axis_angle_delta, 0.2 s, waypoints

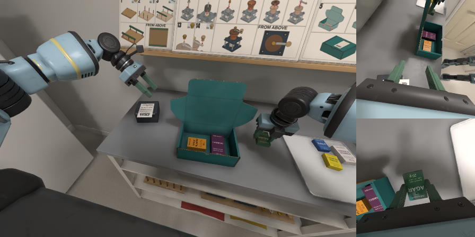R 573 -246 96, 18 -3 -98, -7 -100 2, 47. L 598 239 233, 3 -67 -74, -100 -6 2, 55. Base. Head 14 44. Camera 170 20 515, 70 17 -69, 24 -97 0

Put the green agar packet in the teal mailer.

right position: -1.3 5.7 0.8; rotation: 0.12 0.03 0.99 4.0; gripper: 4.1
left position: 0.0 0.0 0.1; rotation: -0.24 -0.97 0.04 0.1
base: 0.0 0.0 0.0
head: -0.1 0.0
